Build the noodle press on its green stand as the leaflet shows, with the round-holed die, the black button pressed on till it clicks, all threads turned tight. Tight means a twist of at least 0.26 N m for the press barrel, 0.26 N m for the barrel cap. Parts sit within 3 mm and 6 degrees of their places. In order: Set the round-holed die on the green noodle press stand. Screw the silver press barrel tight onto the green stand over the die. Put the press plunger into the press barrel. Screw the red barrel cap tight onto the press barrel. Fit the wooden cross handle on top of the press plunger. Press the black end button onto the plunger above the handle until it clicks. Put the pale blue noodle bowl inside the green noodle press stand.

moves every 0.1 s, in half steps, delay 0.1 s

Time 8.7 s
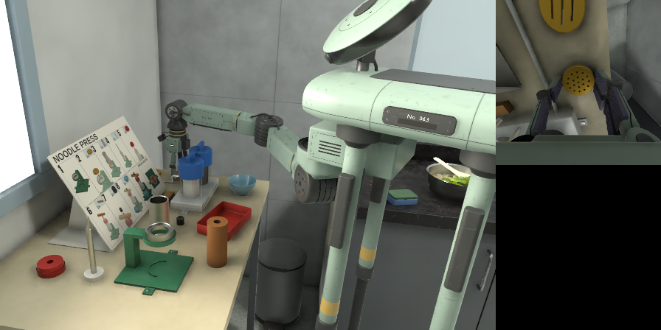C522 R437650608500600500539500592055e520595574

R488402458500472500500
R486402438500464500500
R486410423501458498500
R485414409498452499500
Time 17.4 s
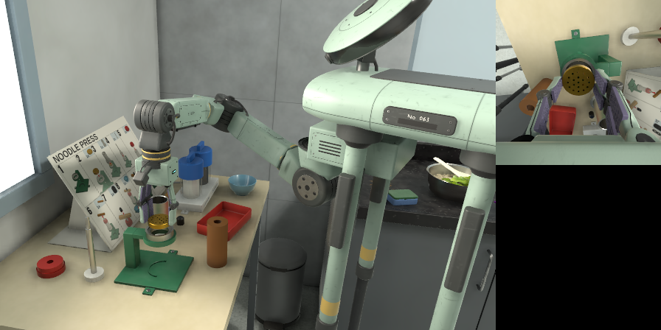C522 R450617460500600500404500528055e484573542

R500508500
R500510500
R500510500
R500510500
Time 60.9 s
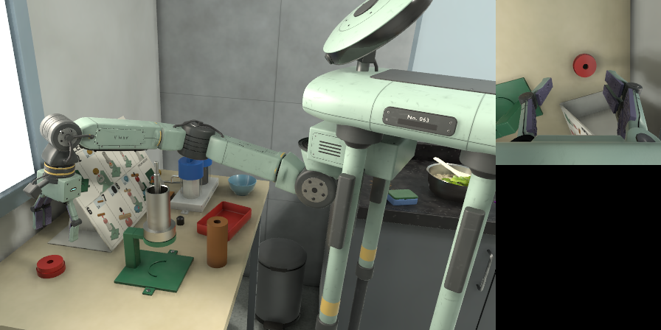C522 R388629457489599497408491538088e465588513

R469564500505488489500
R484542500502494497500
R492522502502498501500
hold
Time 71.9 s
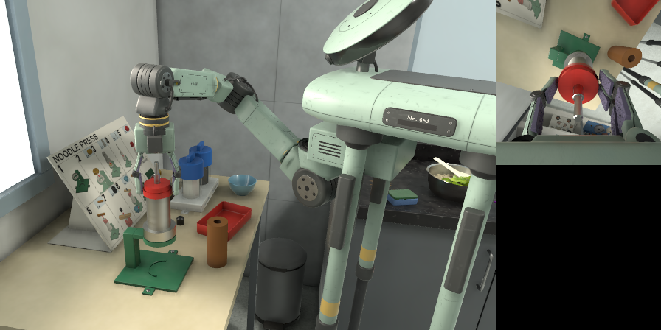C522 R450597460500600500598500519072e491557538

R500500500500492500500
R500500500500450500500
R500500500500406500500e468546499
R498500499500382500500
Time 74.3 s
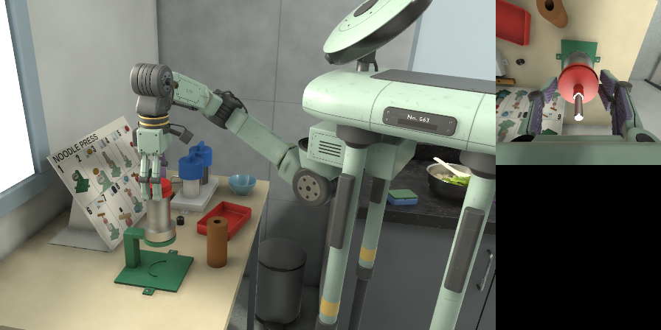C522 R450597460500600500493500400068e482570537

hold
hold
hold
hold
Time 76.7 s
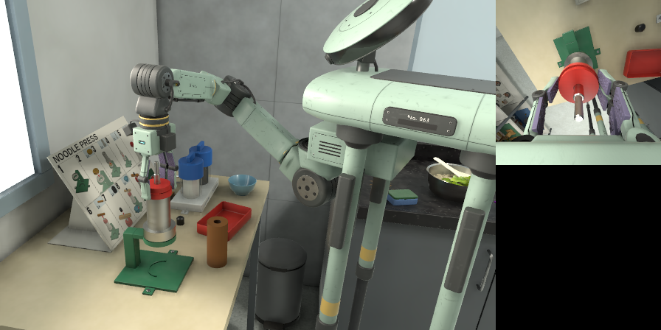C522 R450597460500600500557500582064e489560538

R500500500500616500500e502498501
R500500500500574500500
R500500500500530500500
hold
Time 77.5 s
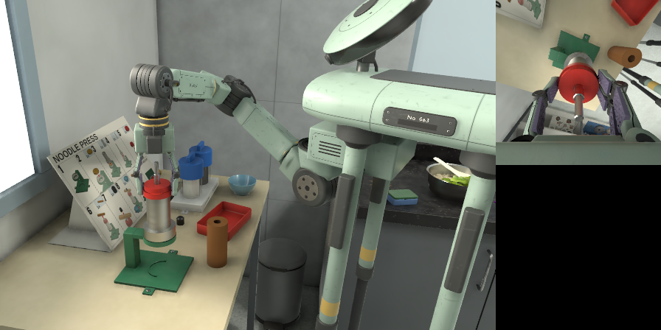C522 R450597460500600500598500519066e489559538

hold
R500500500500490500500
R500500500500450500500e481530500
R500500500500406500500
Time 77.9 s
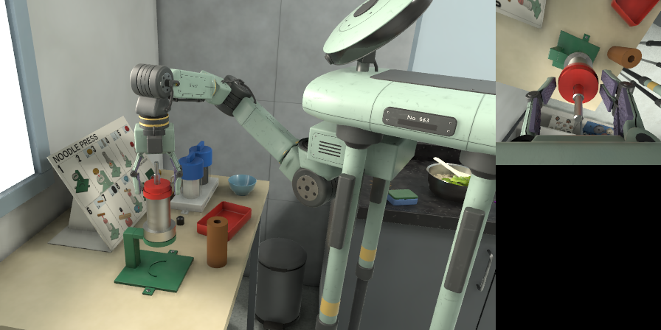C522 R450597460500600500598500522076e489559538

R498502499500382500500
R500500500500378500500e480528498
R501500498500376500500e488518497
R500500500500376500500e496506500
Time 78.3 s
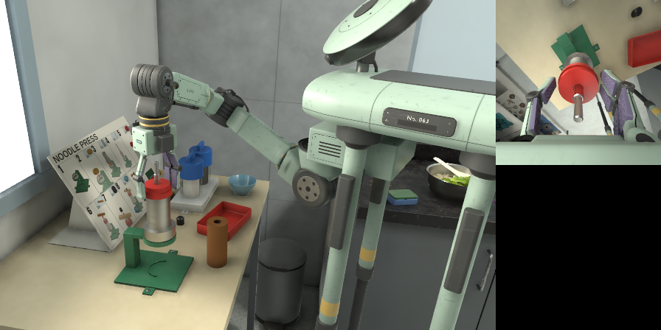C522 R450597460500600500556500583076e483568538

R500502500500378500500e502498501
R500500500500378500500e502498501
R500500500500378500500e500500500
R500500500500378500500e500500500
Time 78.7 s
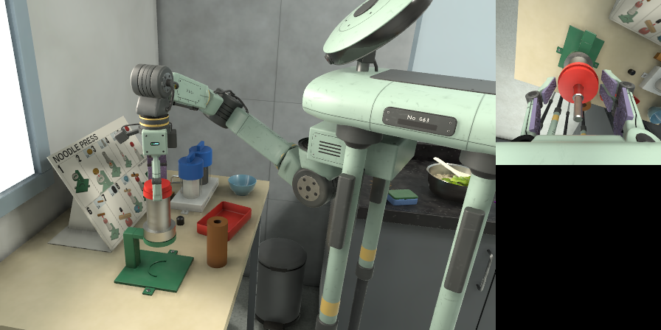C522 R450598460500600500469500595076e483569538

R500500500500376500500e498502499
R500500500500380500500e500500500
R500500500500376500500e504492500
R500500500500376500500e500502500
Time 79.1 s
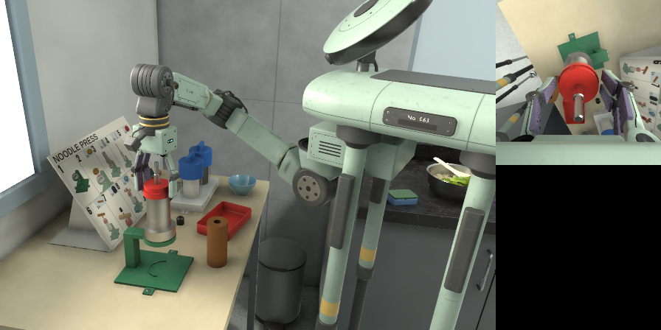C522 R450597460500600500407500537076e483569537

R500500500500376500500e500502500
R500500500500380500500e502498501
R500500500500378500500e502498501
R500500500500376500500e502498501
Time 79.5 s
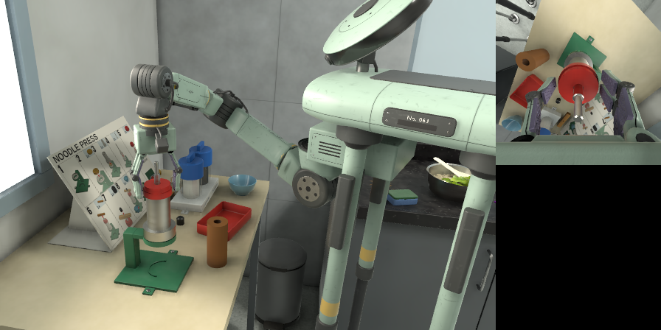C522 R450598460500600500413500451076e483569538

R500500500500376500500e500500500
R500500500500386500479e497504501
R500500500500426500500
hold
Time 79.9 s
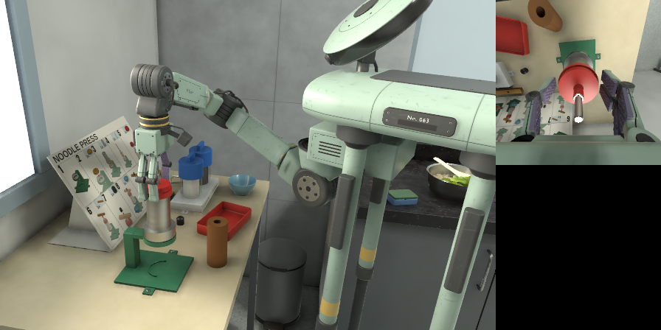C522 R450597460500600500483500401076e483569538

hold
hold
hold
R500500500500500500500
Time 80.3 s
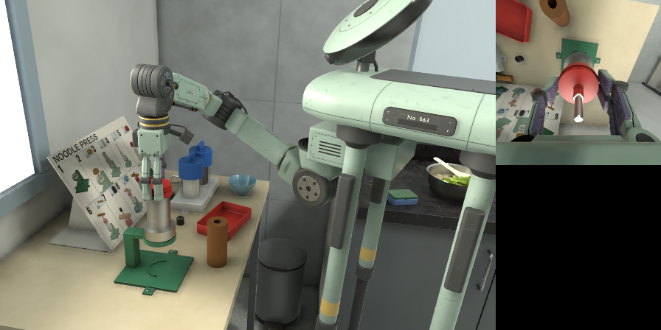C522 R450597460500600500495500400065e482570537

hold
R500500500500508500500
R500500500500550500500
R500500500500596500500
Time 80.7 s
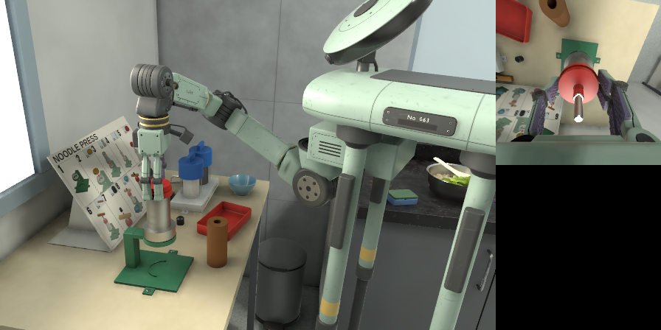C522 R450597460500600500493500400064e482570537

R500500500500616500500e537444504
R500500500500622500500e529458501
R500500500500624500500e510486499
R500500500500624500500e500498500
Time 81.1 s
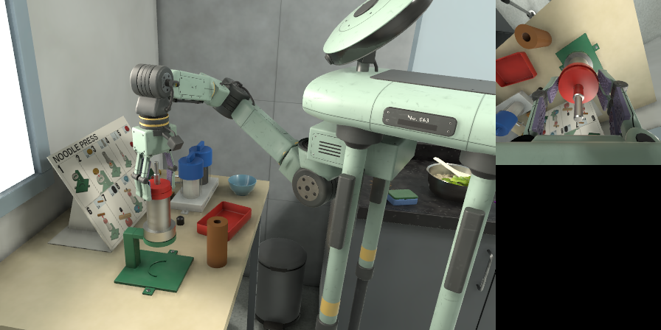C522 R450598460500600500426500433064e488561538

R500500500500624500500e497502501
R500500500500624500500e498502499
R500500500500624500500e501498498
R500500500500626500500e501498498
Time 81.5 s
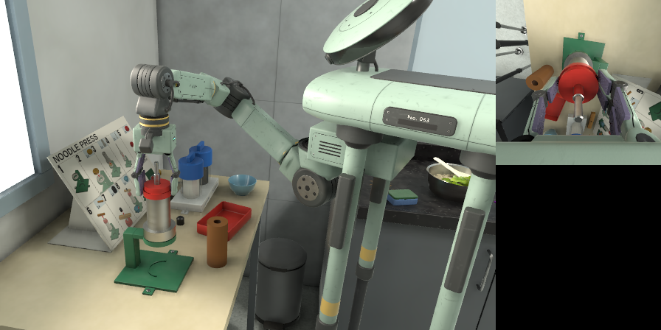C522 R450598460500600500401500515064e488561538

R500500500500624500500e498502499
R500500500500620500500e500500500
R500500500500624500500e503494499
R500500500500626500500e498500499
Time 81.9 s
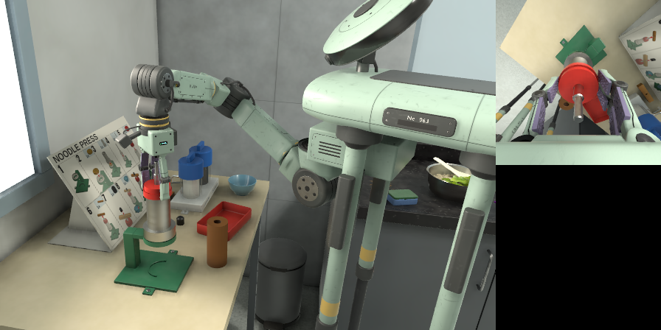C522 R450598460500600500450500586064e488561538

R500500500500624500500e498502499
R500500500500622500500e503496499
R500500500500622500500e500500500
R500500500500624500500e497504501
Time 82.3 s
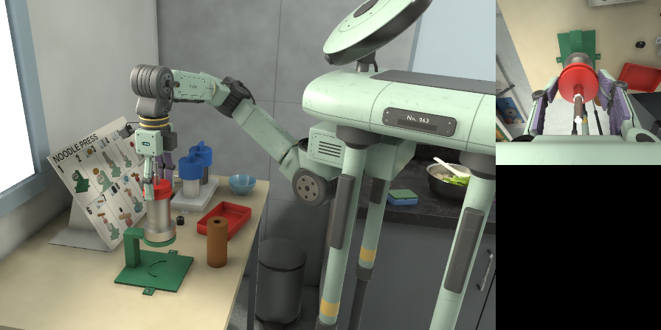C522 R450598460500600500537500593064e489560538

R500500500500624500500e504494500
R500500500500614500500e502498501
R500500500500574500500
R500500500500528500500e497506501
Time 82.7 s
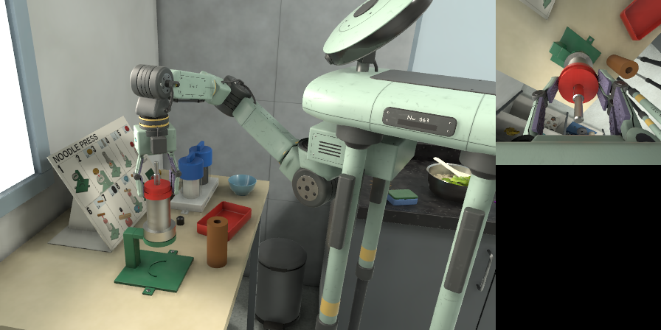C522 R450598460500600500595500531064e489560538

hold
hold
R500500500500500500512
hold
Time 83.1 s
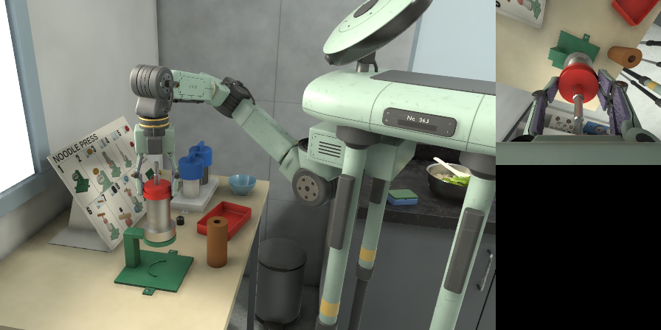C522 R450598460500600500598500520064e488561538

hold
hold
R500500500500492500500
R500500500500454500500
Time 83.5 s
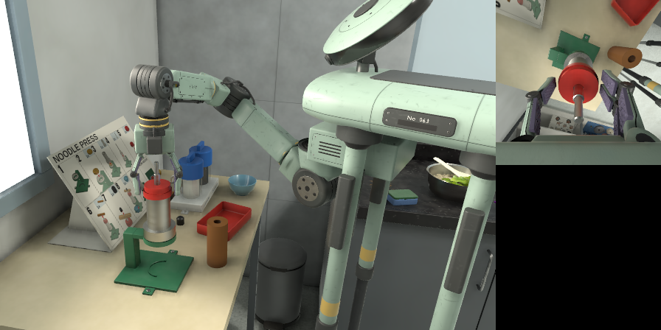C522 R450598460500600500598500519077e488560538

R500500500500412500500
R500500500500392500500e467550496
R501500498500386500500e478536498
R501500498500388500500e489516498
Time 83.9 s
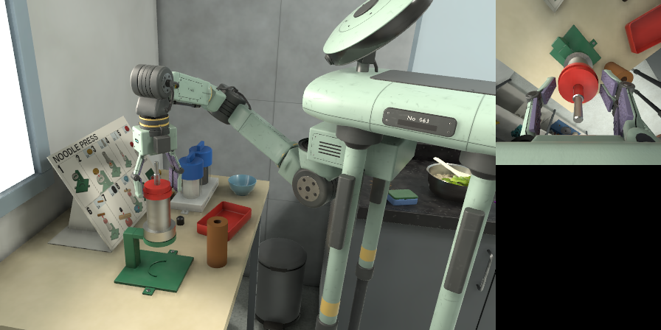C522 R450598460500600500575500566077e484567538

R500500500500388500500e500498500
R500500500500388500500e500500500
R499500502500388500500e500500500
R500500500500384500500e500500500
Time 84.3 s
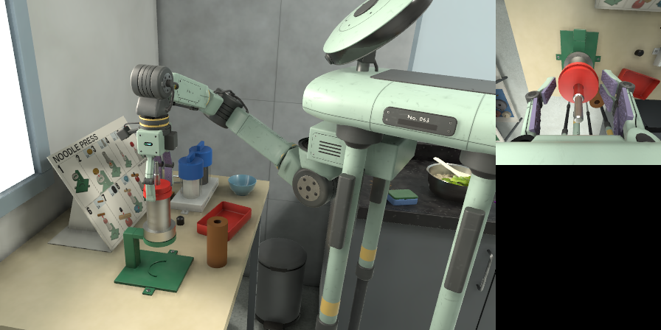C522 R450598460500600500503500600077e483569538

R500500500500384500500e498502499
R500500500500384500500e502498501
R500500500500386500500e500500500
R500500500500388500500e500500500
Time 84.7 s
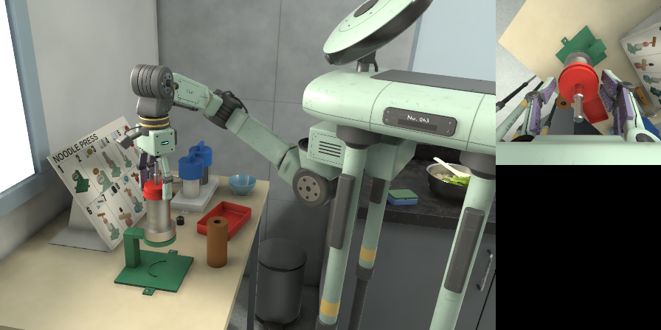C522 R450598460500600500428500569077e483569538

R500500500500386500500e502498501
R500500500500388500500e498502499
R500500500500386500500e502498501
R500500500500386500500e500502500
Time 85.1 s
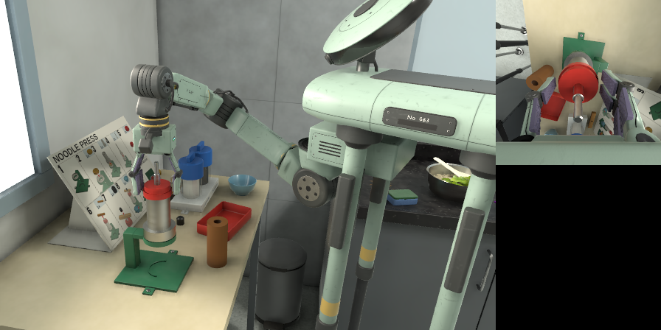C522 R450598460500600500400500495077e483569538

R500500500500388500500e500500500
R500500500500388500500e500498500
R500500500500388500500e498502499
R500500500500386500500e502498501
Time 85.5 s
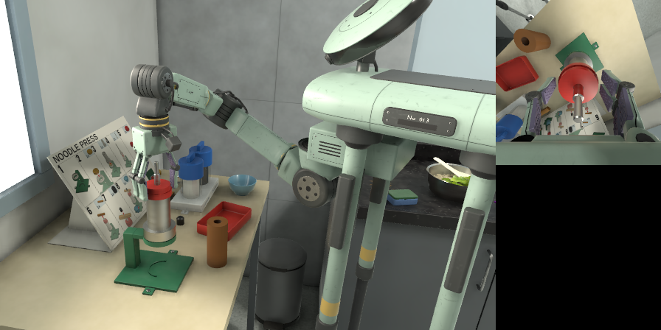C522 R450598460500600500436500423077e483569538

R500500500500394500479
R500500500500432500500e496508500
R500502500500474500500
hold
